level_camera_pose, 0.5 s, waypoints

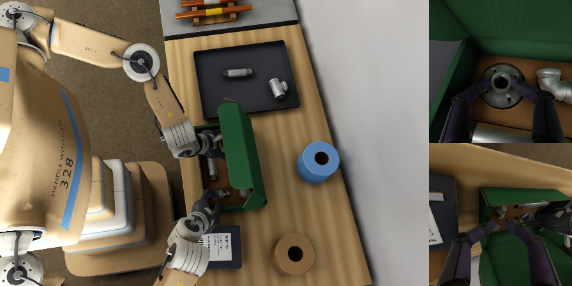R 16 1092 205, 32 81 49, -31 -40 86, 16, tips 0 -16 146, 0 16 147. L 73 1153 405, 66 71 23, 31 1 -95, 31, tips 0 25 146, 0 -22 146. Base. Camera 1181, 1 94 34, 100 -1 0
R504773301532581549469460586016t500500500i500500500 L518788351566571523531501405031t500500500i500500500 B500500500

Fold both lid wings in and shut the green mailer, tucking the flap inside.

R504774301531582549469460586028t500488504 L518788351566571523531501405016t500484494i500524491
